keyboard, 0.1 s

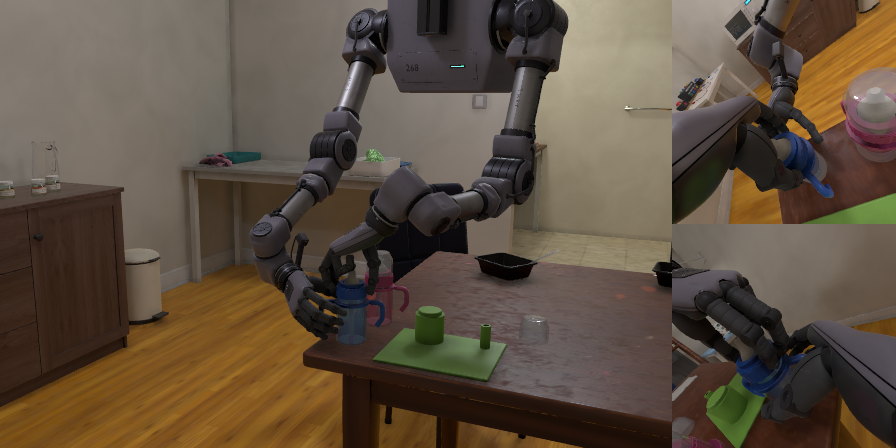R 19 409 1216, 91 34 -24, -26 1 -97, 79, tips 15 0 124, 25 94 125, 5 94 125, -15 94 122, -37 92 108. L 32 364 1215, 0 100 1, 94 0 -34, 56, tips 15 -11 124, 24 -81 125, 5 -82 125, -12 -43 55, -28 -40 51. Base. Camera 475, 0 19 98, 100 0 0

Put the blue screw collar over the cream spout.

R> d2 f2 s1 x14 thumb 0 3 0 index 0 -3 0 middle 0 -3 0 ring 1 -3 0 little 1 -3 1 L> r1 q5 z14 index 0 -3 0 middle 0 -4 0 ring 0 2 3 little 1 1 3
